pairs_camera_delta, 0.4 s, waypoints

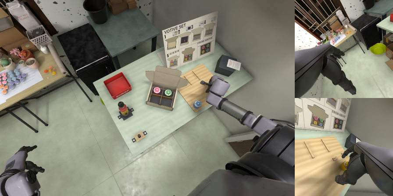R 404 -75 916, 1 37 93, 51 -80 31, 40, tips 15 9 124, 24 84 125, 5 43 74, -11 40 66, -27 38 60. L -505 280 643, 0 36 93, 60 74 -29, 96, tips 15 12 123, 26 -105 124, 5 -106 125, -16 -106 122, -40 -102 103. Base. Camera 930, 0 -36 -93

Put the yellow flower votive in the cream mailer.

R: position x=+71 y=-20 z=+5 rotation rx=-0.2 ry=-4.8 rz=-11.6 grip=+1 thumb thumb_x=+0 thumb_y=+0 thumb_z=+0 index index_x=+0 index_y=+0 index_z=+0 middle middle_x=+0 middle_y=+0 middle_z=+0 ring ring_x=+0 ring_y=+1 ring_z=-1 little little_x=+0 little_y=+0 little_z=-1 | L: position x=+0 y=+0 z=+0 rotation rx=-0.1 ry=-0.1 rz=+0.0
